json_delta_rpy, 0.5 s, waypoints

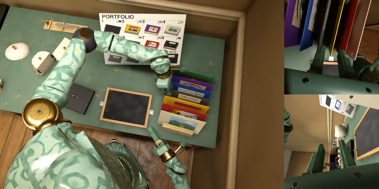R 336 56 938, 6 100 1, 27 -1 -96, 30. L 507 150 983, 6 -41 -91, -74 -63 23, 26. Base. Camera 212 -58 2019, 17 24 -96, 82 -58 0

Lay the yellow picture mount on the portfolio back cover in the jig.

{"right": {"position": {"x": 0.4, "y": -0.4, "z": -0.1}}, "left": {"position": {"x": -8.8, "y": -18.7, "z": -57.7}, "rotation": {"roll": -0.3, "pitch": -0.2, "yaw": -0.8}}, "base": {"forward": 0.1, "left": -0.2, "turn_left": 0.0}}
